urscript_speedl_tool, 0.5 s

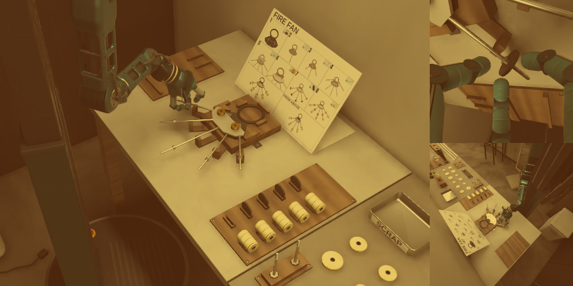R -68 1242 1423, 21 91 37, -96 12 26, 30, tips 0 -23 152, 29 17 152, -12 7 151. Base. Camera 1324, 1 71 70, 100 -1 0

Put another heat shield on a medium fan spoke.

speedl(in_tool([0.016, -0.016, -0.016, -0.01, 0.02, 0.12]), a=5)
rq_move(205)
set_thumb([0.000, 0.000, 0.000])
set_index([-0.003, 0.000, 0.001])
set_middle([0.000, 0.000, 0.000])
set_base([0.000, 0.000, 0.000])
